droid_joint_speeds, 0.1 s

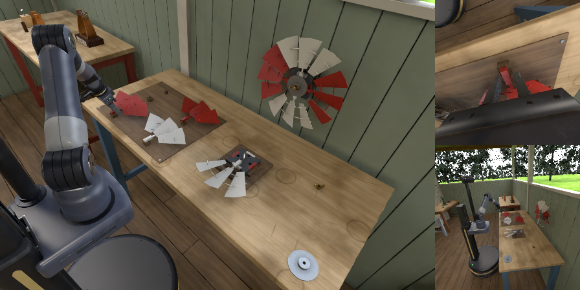R joints -60 53 74 -24 45 75, 400 452 35, 33 0 -94, -1 100 0, 31. Torso joints 525. Base. Camera -10 -612 779, 55 49 -68, 70 -71 4

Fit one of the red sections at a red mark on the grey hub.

[0.00, 0.00, -0.01, 0.00, 0.02, -0.01, 1.00, 0.000, 0.000, 0.000, 0.00]
